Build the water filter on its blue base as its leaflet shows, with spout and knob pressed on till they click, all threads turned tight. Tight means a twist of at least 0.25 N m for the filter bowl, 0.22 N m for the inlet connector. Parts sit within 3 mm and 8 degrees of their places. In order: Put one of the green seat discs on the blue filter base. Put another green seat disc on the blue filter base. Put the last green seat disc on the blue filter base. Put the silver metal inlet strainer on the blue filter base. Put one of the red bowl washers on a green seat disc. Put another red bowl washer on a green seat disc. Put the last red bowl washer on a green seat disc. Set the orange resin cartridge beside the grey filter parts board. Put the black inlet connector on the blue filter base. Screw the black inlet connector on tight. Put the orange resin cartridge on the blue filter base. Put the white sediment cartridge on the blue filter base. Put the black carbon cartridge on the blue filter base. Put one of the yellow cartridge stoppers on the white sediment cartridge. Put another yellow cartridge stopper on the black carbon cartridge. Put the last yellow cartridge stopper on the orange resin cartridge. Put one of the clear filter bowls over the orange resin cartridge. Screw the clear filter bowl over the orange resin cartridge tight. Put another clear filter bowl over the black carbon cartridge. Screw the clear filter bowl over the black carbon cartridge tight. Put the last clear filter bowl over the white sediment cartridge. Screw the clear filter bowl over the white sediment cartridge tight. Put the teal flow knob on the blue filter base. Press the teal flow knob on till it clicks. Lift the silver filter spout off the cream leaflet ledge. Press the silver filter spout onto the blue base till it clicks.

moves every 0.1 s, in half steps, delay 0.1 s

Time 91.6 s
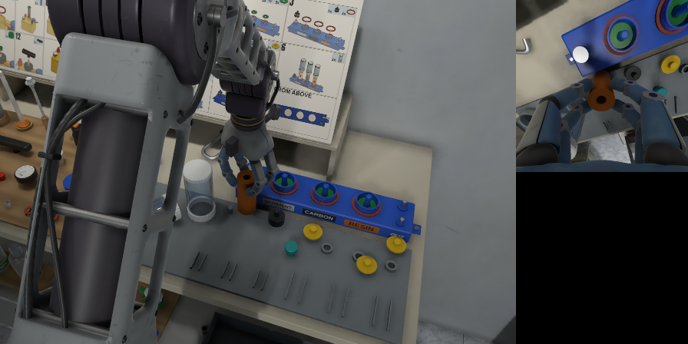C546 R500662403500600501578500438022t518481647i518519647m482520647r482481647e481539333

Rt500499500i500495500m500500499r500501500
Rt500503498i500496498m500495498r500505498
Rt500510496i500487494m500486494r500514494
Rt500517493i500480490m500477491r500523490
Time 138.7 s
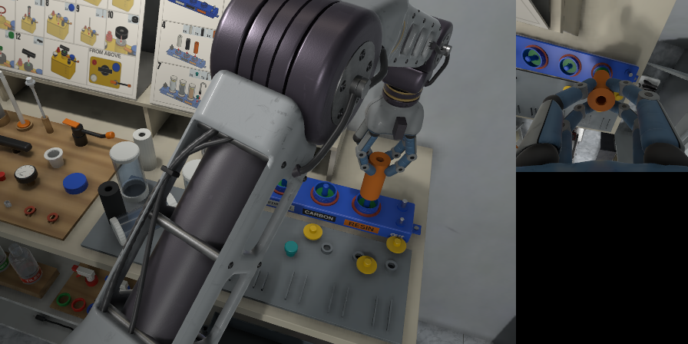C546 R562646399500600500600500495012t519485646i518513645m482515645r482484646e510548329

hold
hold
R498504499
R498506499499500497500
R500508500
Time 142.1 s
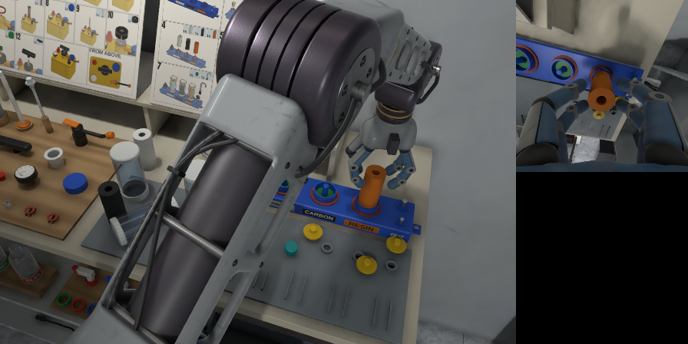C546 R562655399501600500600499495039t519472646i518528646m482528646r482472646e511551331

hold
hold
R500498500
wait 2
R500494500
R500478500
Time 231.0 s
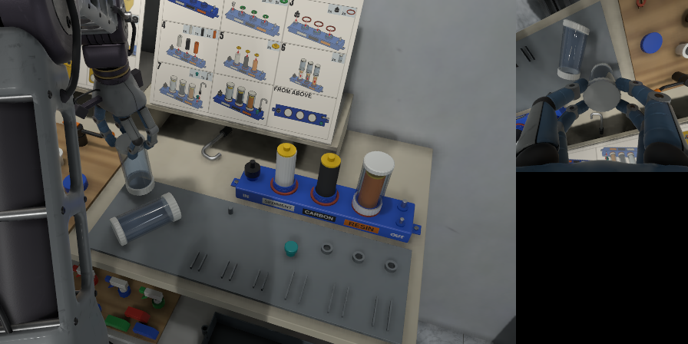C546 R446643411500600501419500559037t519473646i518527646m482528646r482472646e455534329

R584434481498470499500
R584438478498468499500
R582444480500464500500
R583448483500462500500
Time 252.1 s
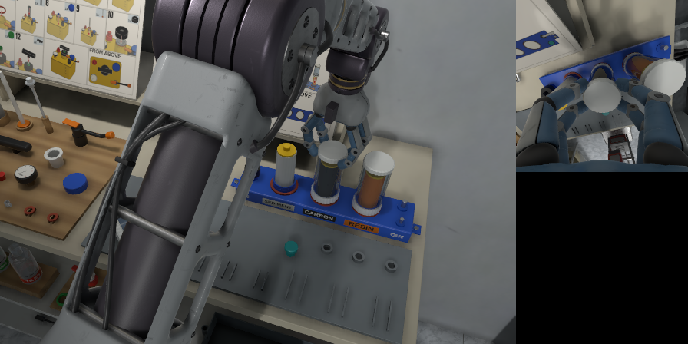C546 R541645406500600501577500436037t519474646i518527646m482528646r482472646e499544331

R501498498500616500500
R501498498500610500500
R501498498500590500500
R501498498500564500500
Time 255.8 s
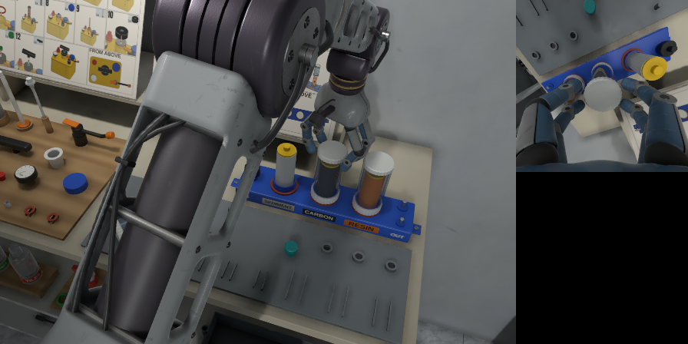C546 R541645406500600501417500555056t518464646i518536646m482536647r482464647e499544331

R500500500500388500500
R500500500500408500500
R500500500500436500500
R500500500500466500500
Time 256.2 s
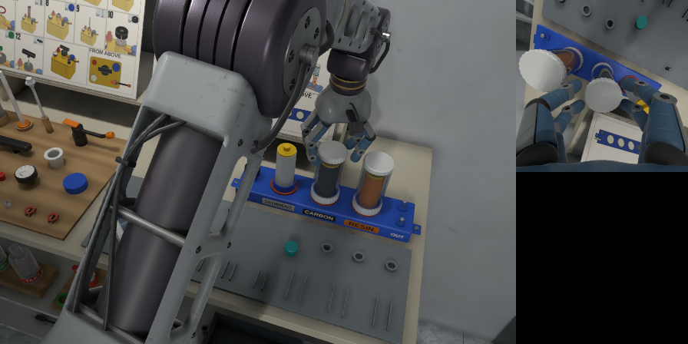C546 R541645406500600501402500479056t518464646i518536646m482536647r482464647e499544331

hold
hold
Rt500501500i500499500m500498500r500502500
R500500500500502500500t500505500i500495500m500495500r500505500
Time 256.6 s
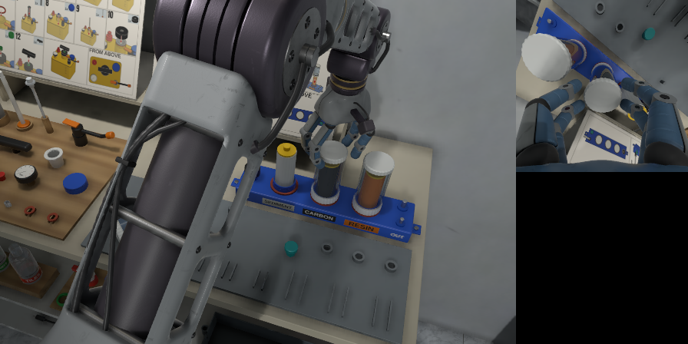C546 R541645406500600501407500464056t518464646i518536646m482536647r482464647e499544331

R500500500500504500500m500495500
R500500500500510500500t500504500i500495500m500495500r500505500
R500500500500530500500t500504500i500495500m500495500r500505500
R500500500500552500500t500504500i500495500m500499500r500505500
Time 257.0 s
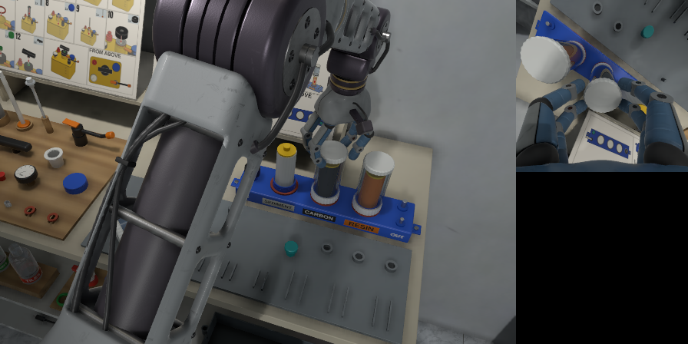C546 R541645406500600501403500475045t518469646i518530646m482532647r482470647e499544331

R500500500500580500500t500504500i500501500m500501500r500505500
R502500501500604500500t500504500i500501500m500501500r500500499
R502500501500614500500t500499500i500499500m500499500r500501500
R499500502499616502500t500505498i500487497m500487497r500511497
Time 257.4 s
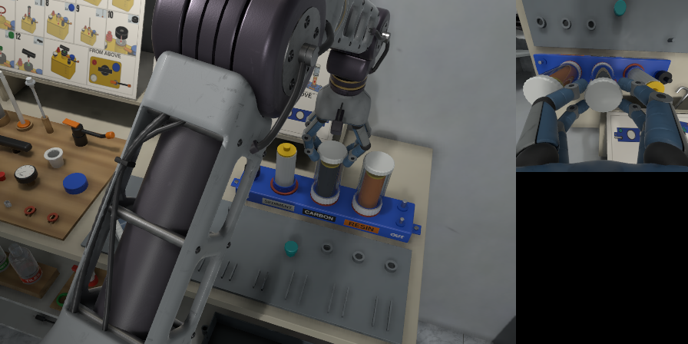C546 R541645406500600501406500535042t518473646i518531647m482533647r482472647e499544331

R499500502499616502500t500512497i500476494m500477494r500521494
R502500501500612500500t500519494i500471490m500472491r500528490
R502500501500584500500
R502500501500552500500
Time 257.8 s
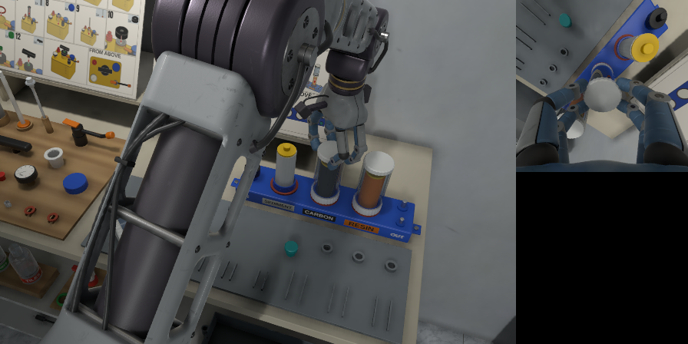C546 R541646406500600500468500595038t519474646i518528646m482528646r482473646e499544331

R502500501500540500500m500476492
R502500501500536500500
R502500501500536500500
R503500502500536500500
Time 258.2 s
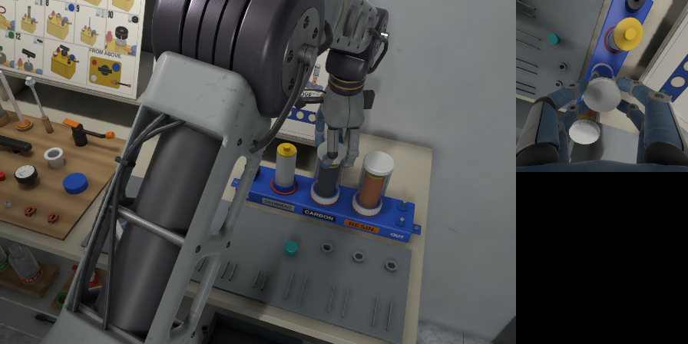C546 R541646406500600500497500600038t519474646i518528646m482528646r482473646e499544331

R504500500503536499500
R503500499503536499500
R503500499500536500500
R503498502500536500500
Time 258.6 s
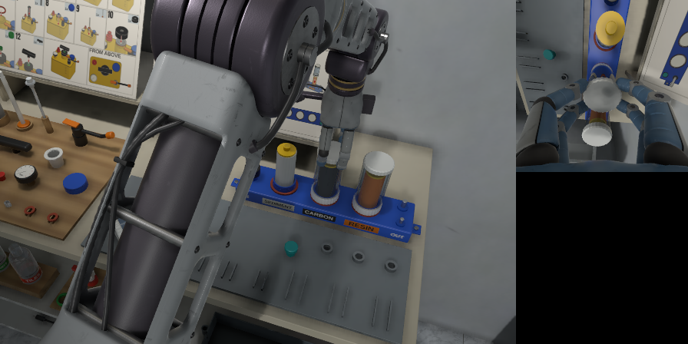C546 R540646406500600501524499597038t519474646i518528646m482528646r482473646e499544331

R504500500500536500500
R504500500500536500500
R504500500500538500500
R503500499500538500500
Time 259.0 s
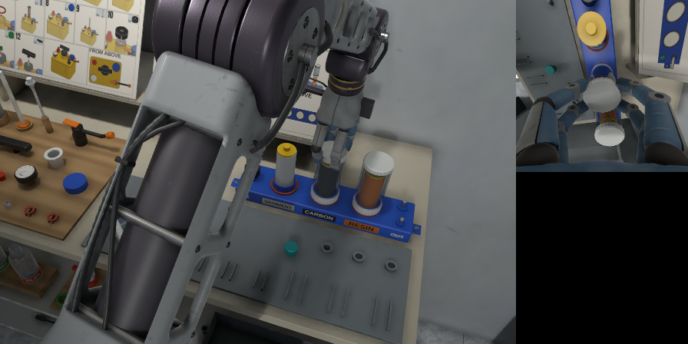C546 R540646406500600500547500588038t519474646i518528646m482528646r482473646e499544331

R504500500501536498500
R504500500501536498500
R504500500500536500500
R504500500500534500500
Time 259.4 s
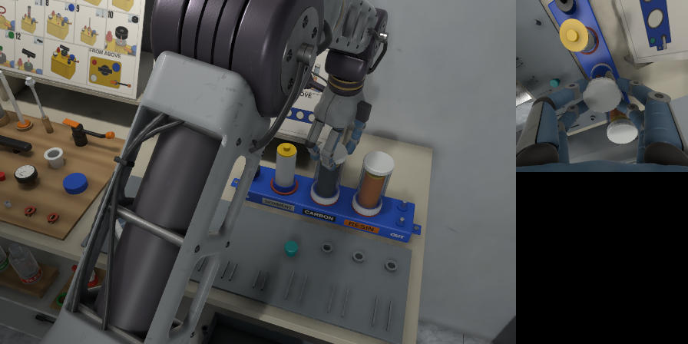C546 R540646406500600500569499572038t519473646i518528646m482528646r482473646e499544331

R504500500500528500500
R500500500500490500500
hold
hold
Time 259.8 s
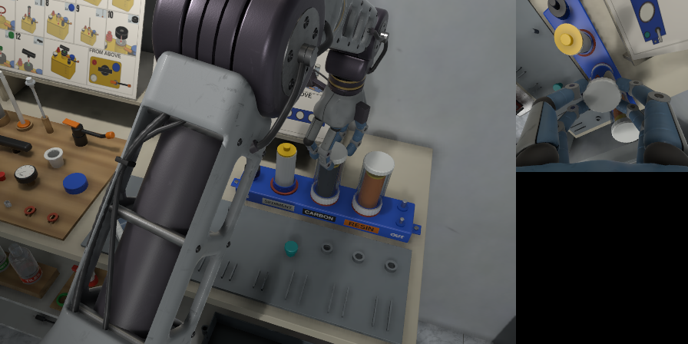C546 R540646406500600500573500568038t519474646i518528646m482528646r482473646e499544331

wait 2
Rt500510497i500485496m500487497r500516496
Rt500501500i500498500m500499500r500502500
Rt500499500i500501500m500501500r500499500
hold
Rt500499500
Ri500501500m500501500r500500499
Rt500496500i500504500m500504500r500496500
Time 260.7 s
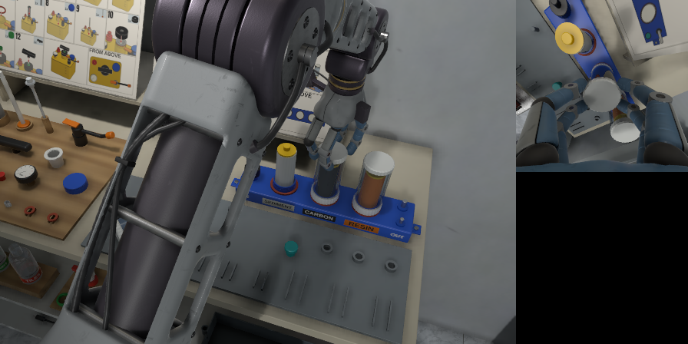C546 R540646406500600500573500568043t519471646i518530646m482530646r482470646e499544331

Rt499491500i500509500m500509500r500491500
Rt499487500i500512500m500513500r500488500
Rt499491500i500508500m500508500r500492500
Rt500496500
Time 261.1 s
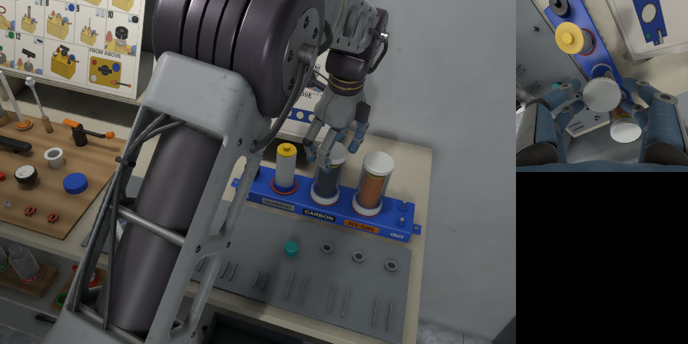C546 R541646406500600500573500569062t518461646i518539647m482540646r482461646e499544331

hold
hold
hold
R500498500
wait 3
R500492500
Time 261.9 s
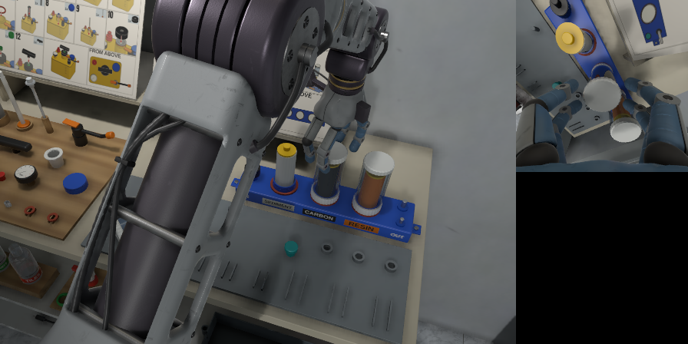C546 R540645406500600500573500569066t519459646i518541646m482541646r482460646e499544331

R500474500500498500500
R488460497498490499500
R463458491493474496500
R443466486489456491500
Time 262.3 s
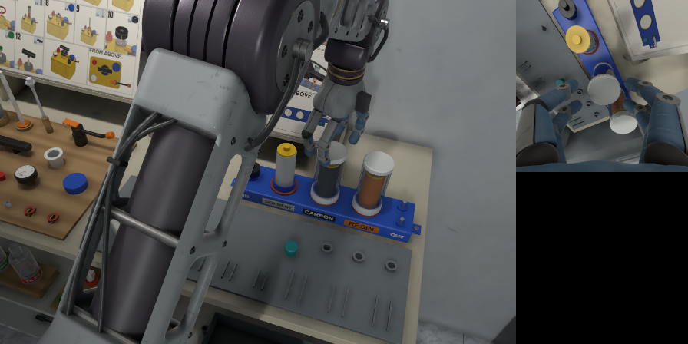C546 R537638405502600498566500575066t519459646i518541646m482541646r482459646e496541329

R433482483486442489500
R432496484481434489500
R434506485480432490500
R438510486480432490500
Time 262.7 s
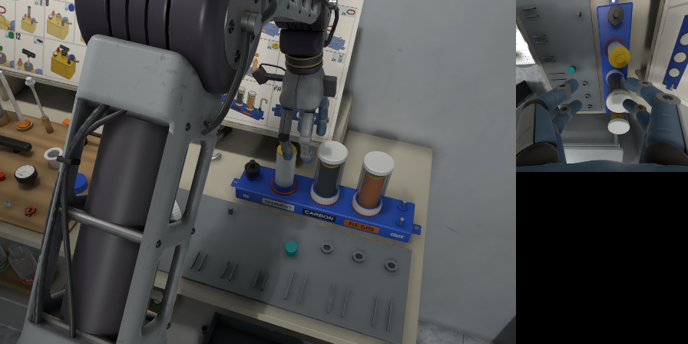C546 R523637402513599489524508597066t519459646i518541646m482541646r482459646e485536328

R443510486480430490500
R445510487477430491500
R447512487476430493500
R447514487476428493500
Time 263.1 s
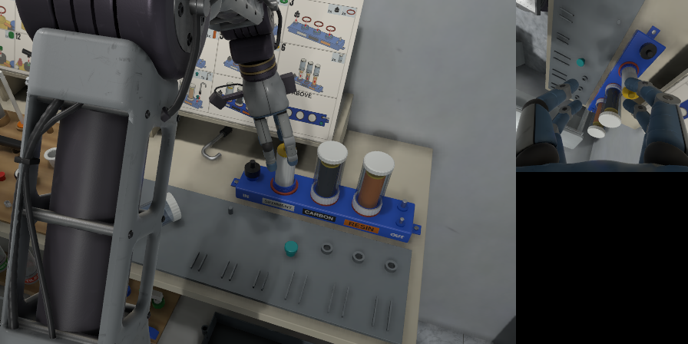C546 R511639399527595484472524593066t519459646i518541646m482541646r482459646e476534328

R449514488475428492500
R449512488475430492500
R452514487475430492500
R452514487473428491500
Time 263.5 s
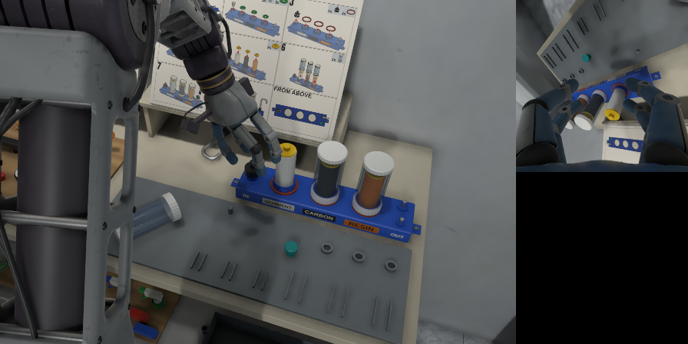C546 R500641396542590485431542559066t519459646i518541646m482541646r482459646e467533328

R452516487472428492500
R452514487470430491500
R453516488471430489500
R453516488471430489500
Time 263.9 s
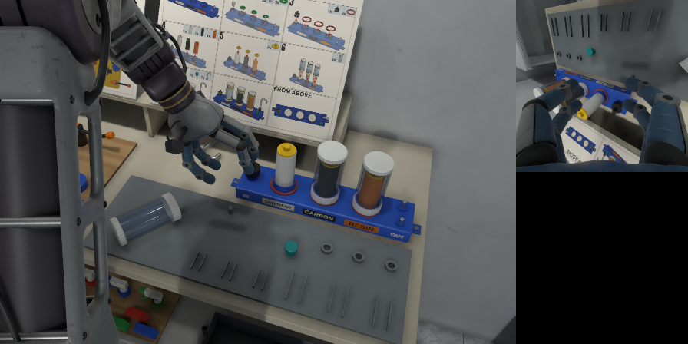C546 R491644394553584491417554512066t519459646i518541646m482541646r482459646e461532327

R453514485470432488500
R452516487468432487500
R453516485469432486500
R453516485469432486500
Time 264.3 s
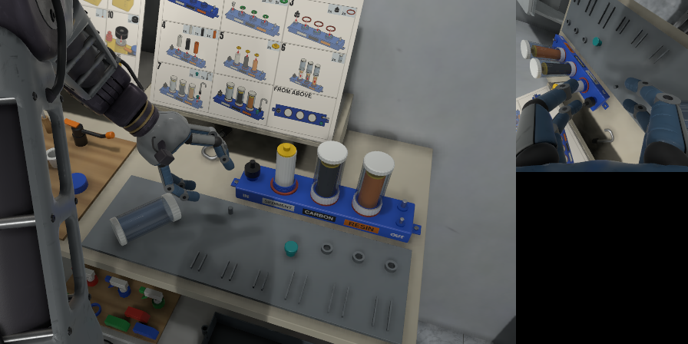C546 R481648392562578502430557456066t519459646i518541646m482541646r482459646e453532325

R452516487469432486500
R452516487467434485500
R448516485468436483500
R448518485469436481500
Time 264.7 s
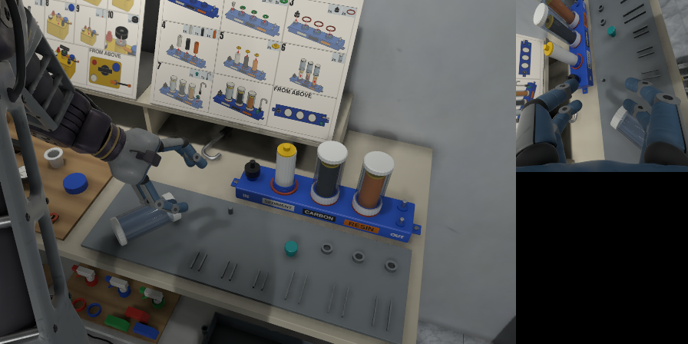C546 R469651389567572519476544414066t519459646i518541646m482541646r482459646e444531323

R447518484469436481500
R445520483470436480500
R442520481471438478500
R439520481473442479500
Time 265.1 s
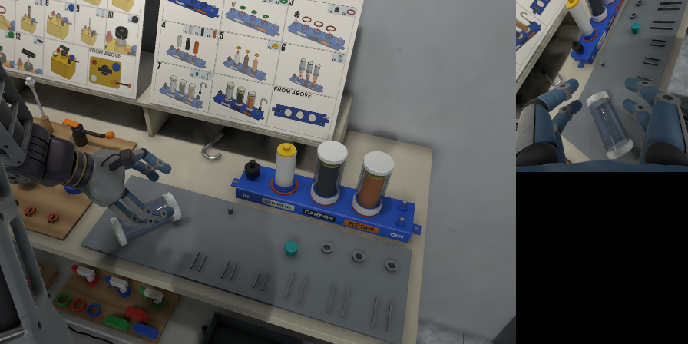C546 R456656386565568535527522406066t519459646i518541646m482541646r482459646e436532320

R440520482476450481500
R447520484482462484500
R458520488489476491500
R472516492495490497500
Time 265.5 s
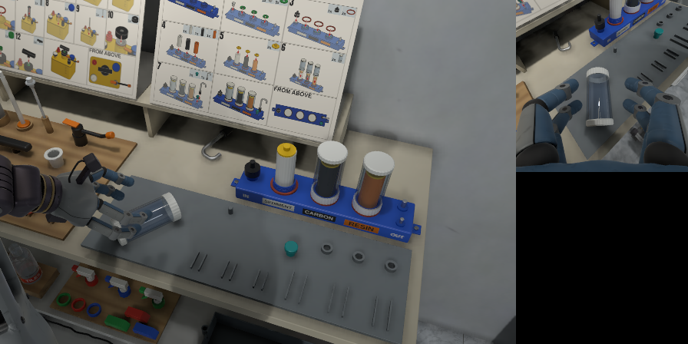C546 R445660383561566544555505417066t519459646i518541646m482541646r482459646e428534319

R488508497
hold
hold
R498514503
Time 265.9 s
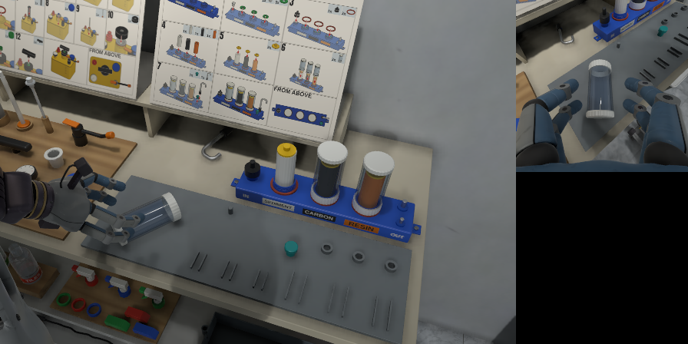C546 R443661383560566544556504417066t519459646i518541646m482541646r482459646e427535320

R498526508
R498534508
R500536504502500501500
R499538502
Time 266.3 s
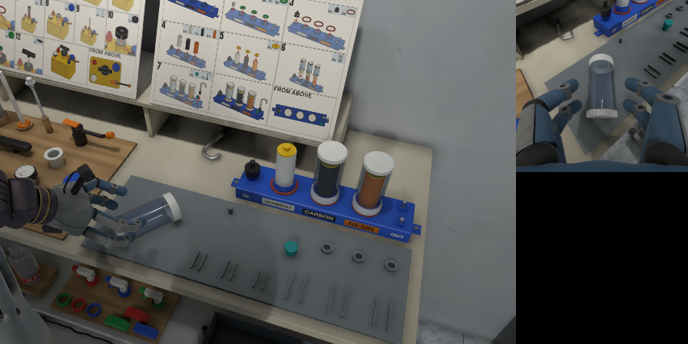C546 R443667384560566544556504417066t519459646i518541646m482541646r482459646e425538323

R500536500
R500534500
R500532500
R500518500
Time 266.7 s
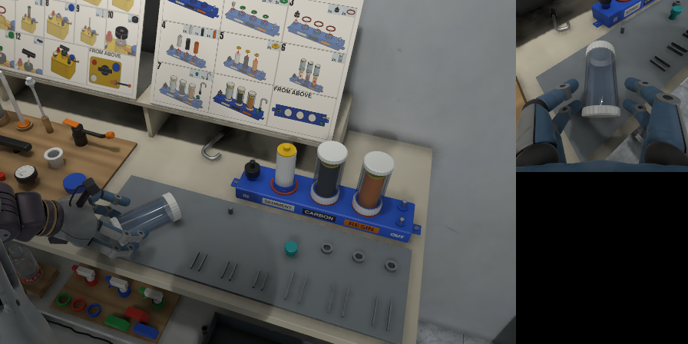C546 R443675384560566544556505417066t519459646i518541646m482541646r482459646e422544328

R500506500
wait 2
Rt500504500i500496500m500496500r500504500
Rt500505500i500495500m500495500r500505500
Rt500505500i500495500m500495500r500505500
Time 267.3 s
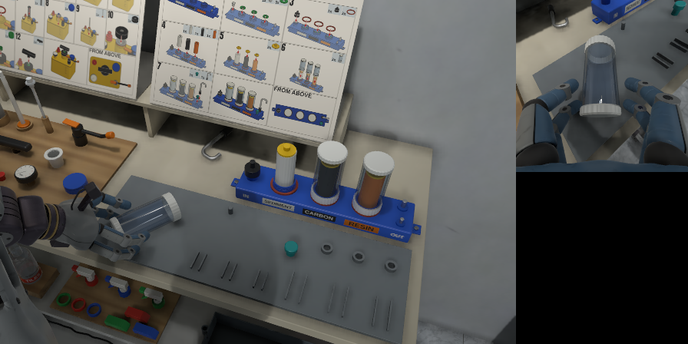C546 R443676384560566544556505417065t519460646i518541646m482541646r482460646e421546330

Rt500505500i500495500m500495500r500505500
Rt500505500i500495500m500495500r500505500
Rt500505500i500495500m500495500r500505500
Rt500501500i500495500m500495500r500505500
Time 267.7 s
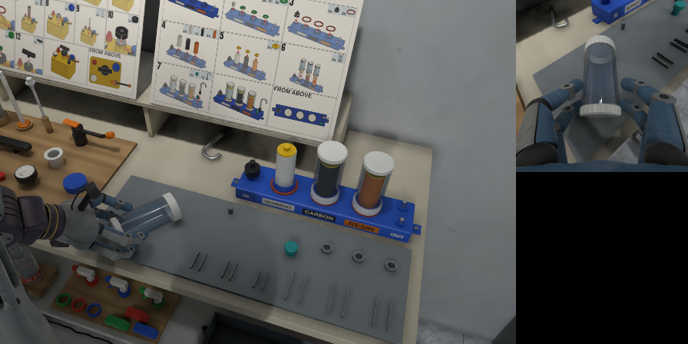C546 R443676384560566544556505417051t519467646i518534647m482534646r482466647e421545330

Rt500499500i500495500m500495500r500505500
Ri500495500m500495500r500499500
Rt500505499i500494499m500494499r500507499
Rt500515497i500482495m500482495r500520495
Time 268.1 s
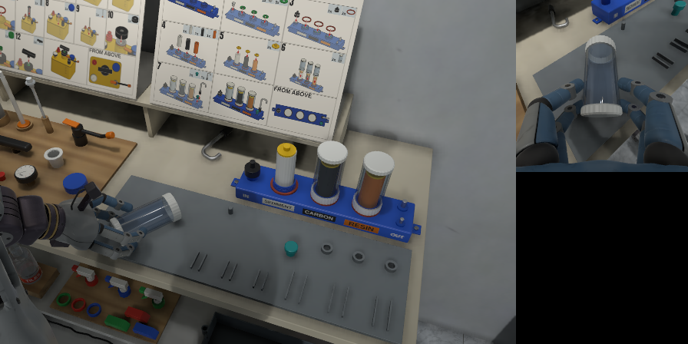C546 R443676384560566544556505417047t519466646i518530647m482530647r482467647e421545330

Rt500523493i500471489m500471489r500533488
R502490501t500524493i500467487m500467487r500534487
R503470502501502503500t500522493
R515450507506510506500r500532488
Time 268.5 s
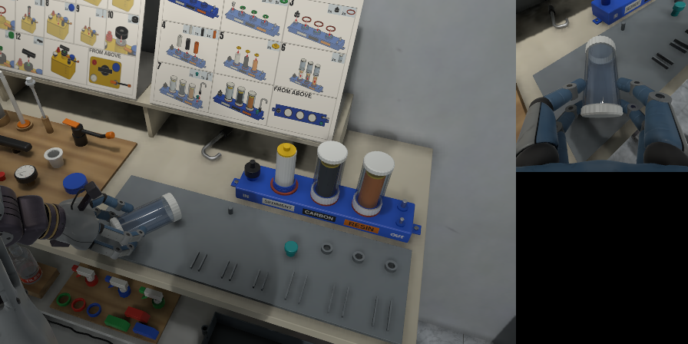C546 R443675384560566544556505417042t519470646i518529646m482528646r482471646e423543328

R531436514513520510500
R544430520521530515500
R553434521530540520500
R555444522534546521500
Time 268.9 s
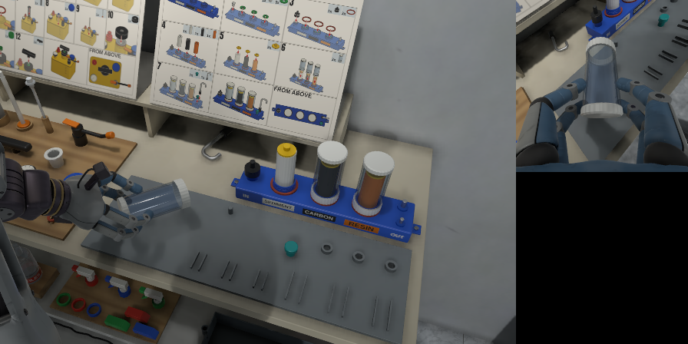C546 R449662387561567542543517411042t519470646i518529646m482528646r482471646e430536323

R554450523536550522500
R552456522538552523500
R550458521539552524500
R546462521540554522500
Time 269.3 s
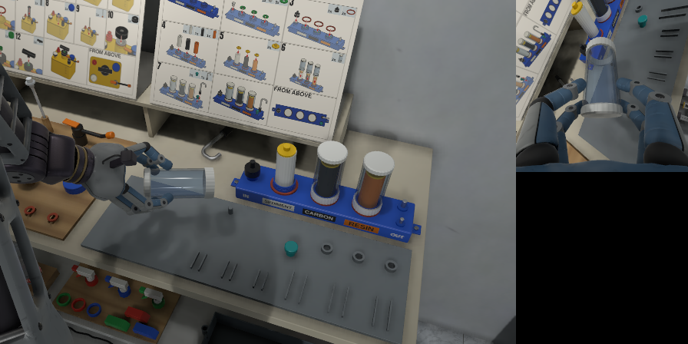C546 R462650392565567536498549413042t519470646i518529646m482528646r482471646e442530319

R547462519542554523500
R546466521542554523500
R547466519543554522500
R544468520544556520500
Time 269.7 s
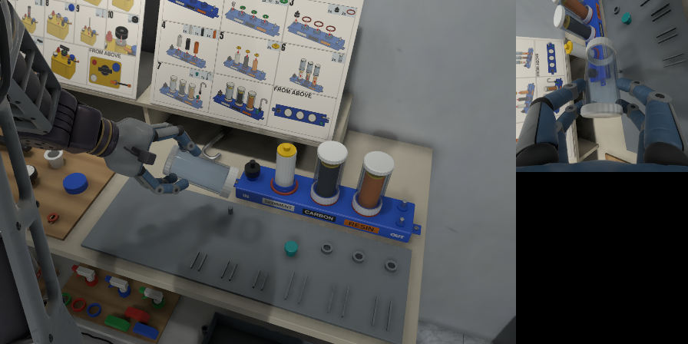C546 R473642396567568530456569442042t519470646i518529646m482528646r482471646e448528318

R545468518544556520500
R545470518541556521500
R545470518542554519500
R544470520545554518500
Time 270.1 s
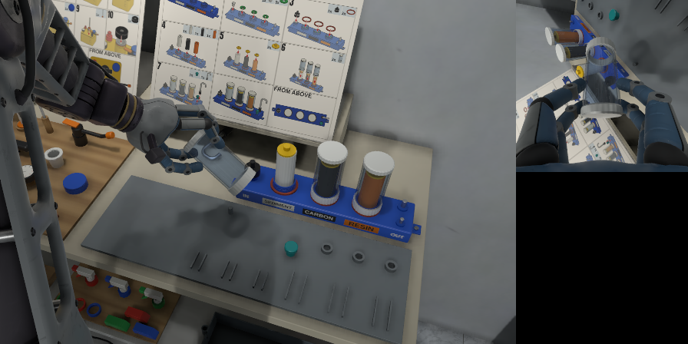C546 R483635400568569524430571491042t519470646i518529646m482528646r482471646e453527318

R546468521545556518500
R549468520543556517500
R549470520543554517500
R549470520544554515500
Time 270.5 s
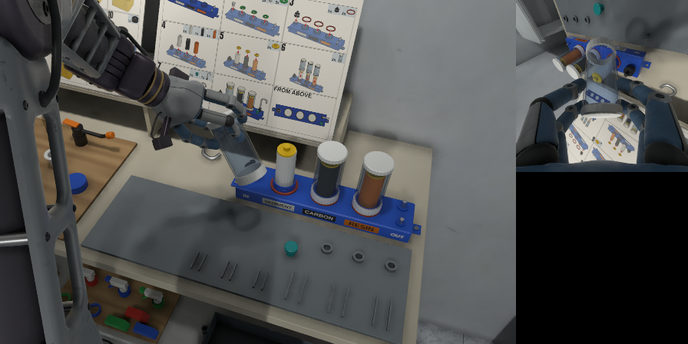C546 R493629404568571519429555544042t519470646i518529646m482528646r482471646e458526318

R552470522544554515500
R556472523543554514500
R558472524543552514500
R560474525539548512500
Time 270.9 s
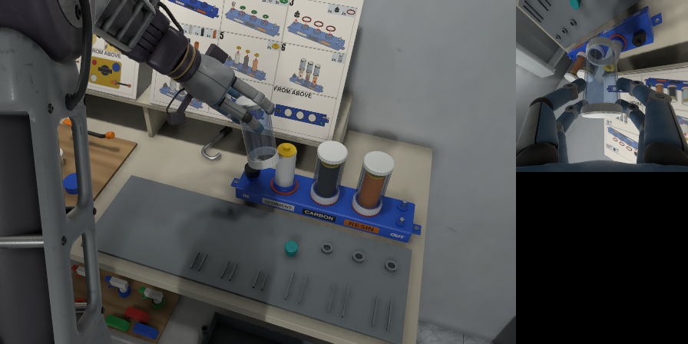C546 R505623408567573515452526584042t519470646i518529646m482528646r482471646e464527319

R562480526536544510500
R552498522526532507500
R534516514514518504500
R516522508506506501500
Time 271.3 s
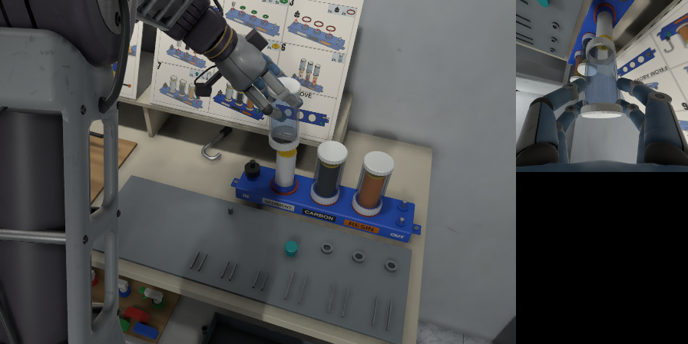C546 R517620413566574513478502597042t519470646i518529646m482528646r482471646e468530323

hold
R501502498
R498498499500500500500
R500498500
